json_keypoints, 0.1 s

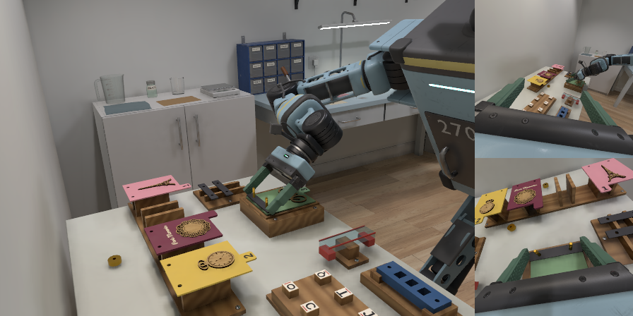R 533 -194 60, 79 1 -62, 1 -100 0, 99. L 433 292 285, 47 -87 -13, -88 -45 -17, 110. Base. Camera 890 516 451, -37 -86 -35, -91 42 -6
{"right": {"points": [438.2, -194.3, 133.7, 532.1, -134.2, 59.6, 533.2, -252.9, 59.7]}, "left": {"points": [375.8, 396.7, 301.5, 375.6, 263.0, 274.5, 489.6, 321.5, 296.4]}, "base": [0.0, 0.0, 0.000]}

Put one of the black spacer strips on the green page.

{"right": {"points": [438.2, -194.3, 132.8, 532.1, -128.6, 58.7, 533.2, -258.3, 58.8]}, "left": {"points": [376.0, 396.7, 301.5, 375.7, 262.9, 274.5, 489.7, 321.4, 296.4]}, "base": [-0.2, -0.2, 0.000]}
